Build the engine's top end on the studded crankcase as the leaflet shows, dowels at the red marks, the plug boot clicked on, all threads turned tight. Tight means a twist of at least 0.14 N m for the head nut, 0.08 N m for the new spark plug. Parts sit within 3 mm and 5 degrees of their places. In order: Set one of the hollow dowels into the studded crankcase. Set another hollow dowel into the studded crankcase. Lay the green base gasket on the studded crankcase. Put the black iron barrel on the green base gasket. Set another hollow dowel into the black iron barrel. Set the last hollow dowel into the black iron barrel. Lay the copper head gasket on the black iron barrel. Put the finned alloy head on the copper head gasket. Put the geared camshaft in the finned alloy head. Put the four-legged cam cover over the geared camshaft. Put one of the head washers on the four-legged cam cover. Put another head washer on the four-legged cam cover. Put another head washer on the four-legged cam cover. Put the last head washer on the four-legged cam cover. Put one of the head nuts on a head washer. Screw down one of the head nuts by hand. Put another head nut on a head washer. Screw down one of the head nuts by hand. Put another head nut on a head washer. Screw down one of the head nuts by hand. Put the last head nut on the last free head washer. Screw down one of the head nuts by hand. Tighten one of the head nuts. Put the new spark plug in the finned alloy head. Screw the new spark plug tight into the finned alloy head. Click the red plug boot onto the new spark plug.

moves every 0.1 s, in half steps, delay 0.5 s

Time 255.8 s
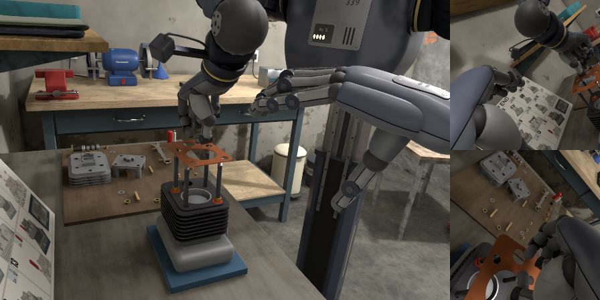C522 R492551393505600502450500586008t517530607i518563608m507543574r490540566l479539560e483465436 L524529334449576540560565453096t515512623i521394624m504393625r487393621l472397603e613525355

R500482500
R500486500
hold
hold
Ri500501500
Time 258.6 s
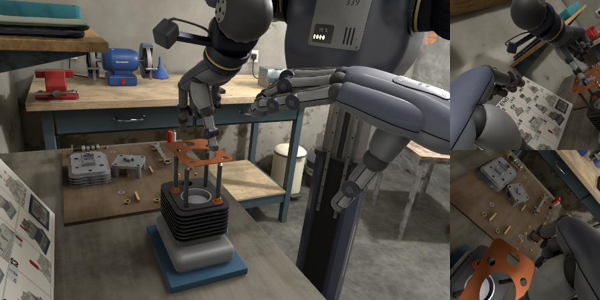C522 R492546393503600502446500584070t515488623i515601625m507543574r490540566l479539560e483464437 L524529333449576540560565453096t515512623i521394624m504393625r487393621l472397603e613525355

R503490503482444509500t500501500i500501499e451514537
R501492503481446507500e436534543
R497494501479446506500e434538549
R497496503478446504500i500503499
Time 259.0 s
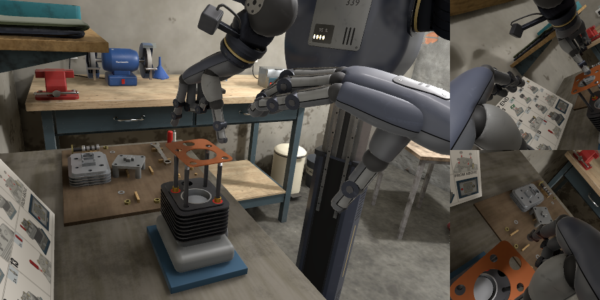C522 R492543393494600492421500561069t515489623i515602625m507543574r490540566l479539560e482458440 L524529333449576540560565453096t515512623i521394624m504393625r487393621l472397603e613525355

R499498502477446501500t500501501e452510560
R499500502477446499500e444528571
R501504503480446498500i500502499
R499506502480448496500e450534581
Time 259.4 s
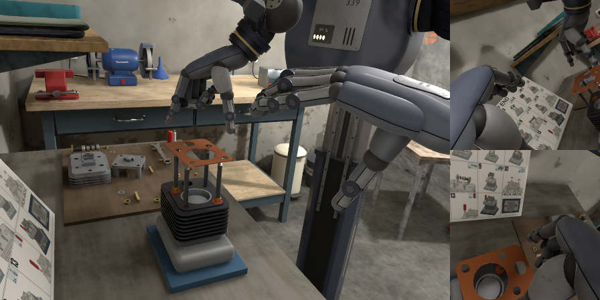C522 R493541393494597476403500523066t515490623i515599626m507543574r490540566l479539560e473459448 L524529333449576540560565453096t515512623i521394624m504393625r487393621l472397603e613525355

R499506502483452495500e452546586
R499504502487464496500i500504499
R499502502490478497500
R502500501495490496500
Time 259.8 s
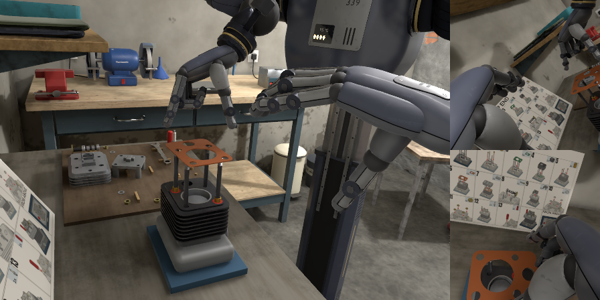C522 R493541393505592462401500487066t515491624i515600626m507543574r490540566l479539560e461464461 L524529334449576540560565453096t515512623i521394624m504393625r487393621l472397603e613525355

hold
R501500498500500500500
hold
R498504499
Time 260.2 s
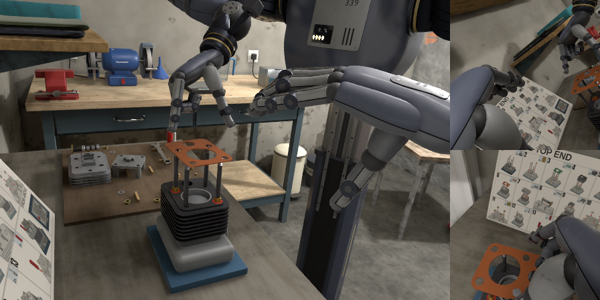C522 R494542393523587455412498453065t515491624i515599626m507543574r490540566l479539560e452472477 L523529334449576540560565453096t515512623i521394624m504393625r487393621l472397603e613525355

R494516498
R491528495
R490534493
R490534493
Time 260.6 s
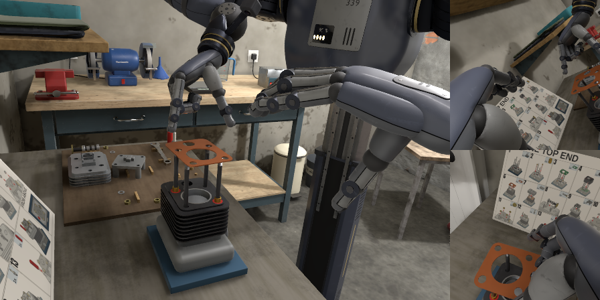C522 R495542393525586455413499450066t515491624i515602625m507543574r490540566l479539560e451473480 L524529333449576540560565453096t515512623i521394624m504393625r487393621l472397603e613525355

R493530496
R497524497e500510494
R500514500
hold
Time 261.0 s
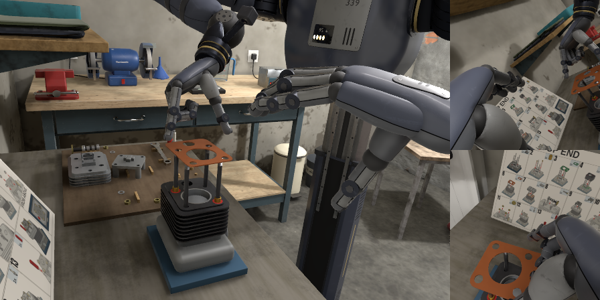C522 R493546392525586455413499450066t515491624i515602625m507543574r490540566l479539560e451475480 L524529334449576540560565453096t515512623i521394624m504393625r487393621l472397603e613525355

hold
Rt500505500i500496500
Rt500506500i500495500
Rt500505500i500495500
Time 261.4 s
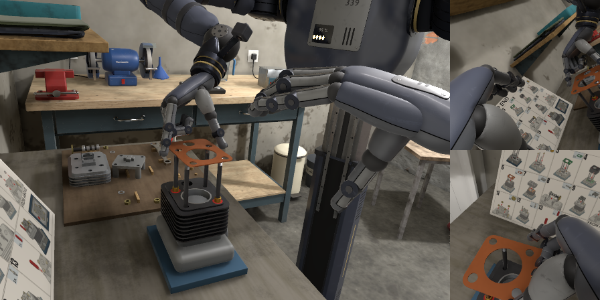C522 R492552391525586455413499450066t515491624i515602625m507543574r490540566l479539560e450480478 L523529334449576540560565453096t515512623i521394624m504393625r487393621l472397603e613525355

Rt500505500i500495500
Rt500506500i500494500
Ri500494500
Ri500496501
Rt500511501i500489501m500500498r500500498l500501498
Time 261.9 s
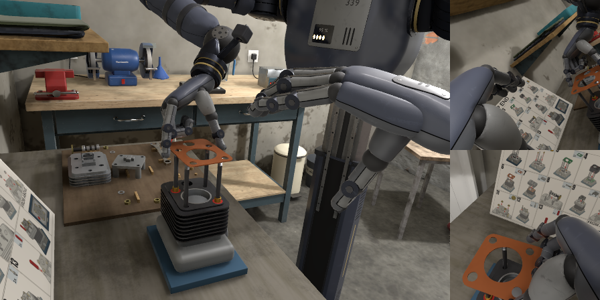C522 R492552391525586455413499450060t515496624i515598625m507543574r490540566l479539560e451480478 L524529334449576540560565453096t515512623i521394624m504393625r487393621l472397603e613525355

Rt501519501i501482501m500500497r500500497l501500497
Rt501521500i501480500m500500497l501500497
Rt501521500i501479500m500500497r500500497l501501497
Rm500500497r500500497l501501498
Rm500500497l500500498
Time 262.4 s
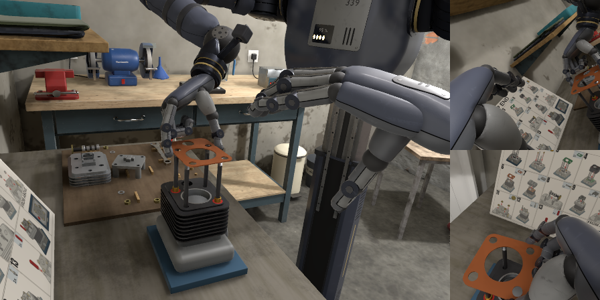C522 R492552391525586455413499450054t515500624i515593625m507543574r490540566l479539560e451480478 L524529334449576540560565453096t515512623i521394624m504393625r487393621l472397603e613525355

Rm500500497r500500497l500500498
hold
R500498500m500500497r500501497l500501498
R499492504500504500500
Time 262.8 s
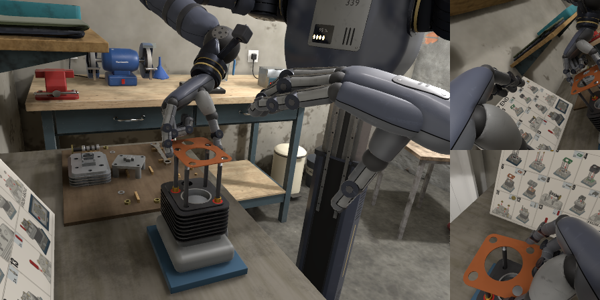C522 R492552391525586455413499450051t515502624i515592625m507543570r490540562l479539556e451480478 L524529334449576540560565453096t515512623i521394624m504393625r487393621l472397603e613525355

R497486510500508500500
R497490516500514500500m500501498r499501499l500501499
R497496518500516500500e497512503
R498500512500510500500e500514500
R498500506500504500500m500501499r500501499e499506502
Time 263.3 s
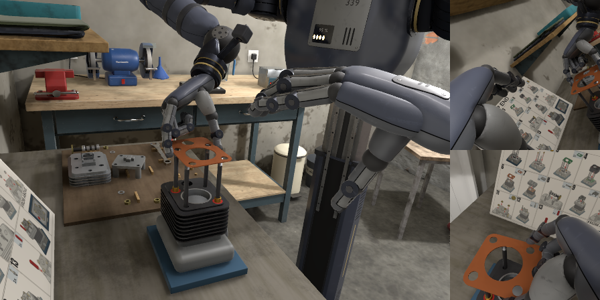C522 R492552391525586455413499450051t515502624i515592625m507543566r490540558l479540553e451480478 L524529334449576540560565453096t515512623i521394624m504393625r487393621l472397603e613525355

hold
R500498500
hold
hold
